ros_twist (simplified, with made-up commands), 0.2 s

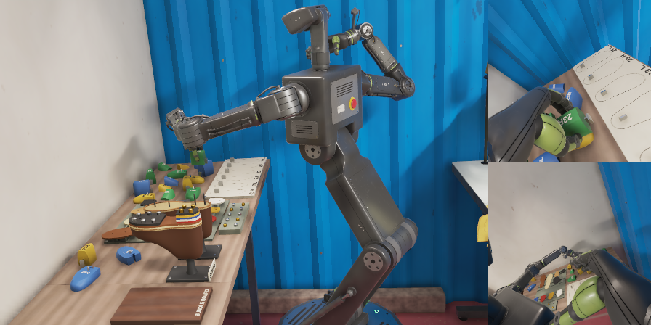R 131 -208 485, -11 91 -40, 98 16 8, 96, tips 15 -12 123, 21 106 124, 4 106 125, -13 107 122, -28 104 102. L 558 110 106, -12 -8 -99, -50 86 -1, 34, tips 15 -23 124, 24 -72 125, 6 -71 125, -10 -43 56, -22 -42 51. Base. Camera -924 1642 694, 60 -74 -29, -79 -61 -9

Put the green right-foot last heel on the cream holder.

right_twist: {linear: {x: 0.000, y: -0.003, z: 0.000}, angular: {x: 0.00, y: 0.00, z: 0.00}}
right_gripper: {position: 0.096}
right_thumb: {thumb_x: 0.000, thumb_y: 0.000, thumb_z: 0.000}
right_index: {index_x: 0.000, index_y: 0.000, index_z: 0.000}
right_middle: {middle_x: 0.000, middle_y: 0.000, middle_z: 0.000}
right_ring: {ring_x: 0.000, ring_y: 0.000, ring_z: 0.000}
right_little: {little_x: 0.000, little_y: 0.000, little_z: 0.000}
left_twist: {linear: {x: -0.063, y: -0.033, z: 0.052}, angular: {x: 0.00, y: 0.00, z: 0.00}}
left_gripper: {position: 0.019}
left_thumb: {thumb_x: 0.000, thumb_y: 0.000, thumb_z: 0.000}
left_index: {index_x: 0.000, index_y: 0.000, index_z: 0.000}
left_middle: {middle_x: 0.000, middle_y: 0.000, middle_z: 0.000}
left_ring: {ring_x: 0.000, ring_y: 0.000, ring_z: 0.000}
left_little: {little_x: 0.000, little_y: 0.000, little_z: 0.000}
cmd_vel: {linear: {x: 0.000, y: 0.000}, angular: {z: 0.00}}
